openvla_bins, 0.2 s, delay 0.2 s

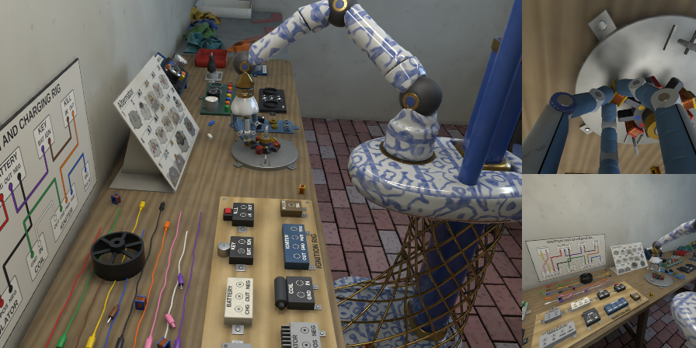R -54 -123 1544, -1 86 51, 95 18 -27, 9, tips 0 -3 145, 15 8 147, -15 9 148. Base. Camera 743, 5 -85 -52

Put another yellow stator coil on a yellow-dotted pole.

131 129 127 128 128 128 0 128 128 128 128 128 128 128 128 128 128 128 128
